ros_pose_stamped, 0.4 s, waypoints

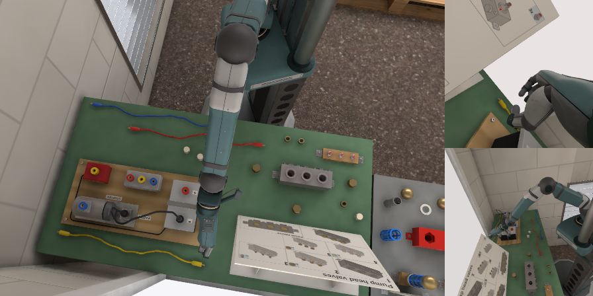R 380 636 106, 24 19 -95, 29 92 26, 13, tips 17 27 106, 17 67 108, 6 43 75. Base. Camera 342 675 1174, -8 -28 -96, -97 26 1
pose: {position: {x: 0.3801, y: 0.6356, z: 0.1061}, orientation: {x: 0.163, y: 0.975, z: 0.115, w: 0.102}}
gripper: {position: 0.0134}
thumb: {thumb_x: 0.0171, thumb_y: 0.0269, thumb_z: 0.1065}
index: {index_x: 0.0174, index_y: 0.0673, index_z: 0.1081}
middle: {middle_x: 0.0062, middle_y: 0.0433, middle_z: 0.0746}
base: {forward: 0.0000, left: 0.0000, turn_left: 0.000}

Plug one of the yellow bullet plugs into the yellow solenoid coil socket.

pose: {position: {x: 0.4349, y: 0.6731, z: 0.0471}, orientation: {x: 0.306, y: 0.951, z: 0.017, w: -0.032}}
gripper: {position: 0.0129}
thumb: {thumb_x: 0.0171, thumb_y: 0.0268, thumb_z: 0.1066}
index: {index_x: 0.0173, index_y: 0.0667, index_z: 0.1083}
middle: {middle_x: 0.0062, middle_y: 0.0434, middle_z: 0.0749}
base: {forward: 0.0001, left: 0.0000, turn_left: 0.000}
